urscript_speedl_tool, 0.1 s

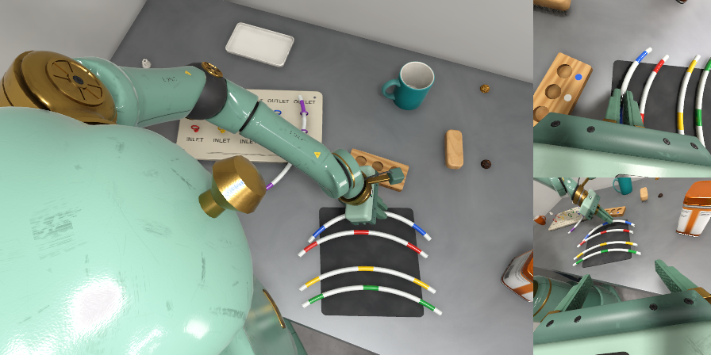R 280 835 -36, -11 55 83, 99 9 7, 110. L 211 938 308, 54 84 -8, -16 1 -99, 8. Base. Camera 1823, -4 92 38, 100 4 0

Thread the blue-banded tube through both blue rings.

speedl(in_tool([0.000, 0.000, 0.000, 0.00, 0.00, 0.00]), a=5) # right
rq_move(0) # right
speedl(in_tool([0.120, -0.003, -0.185, 0.03, 0.00, -0.03]), a=5) # left
rq_move(254) # left
set_base([0.000, 0.000, 0.00])
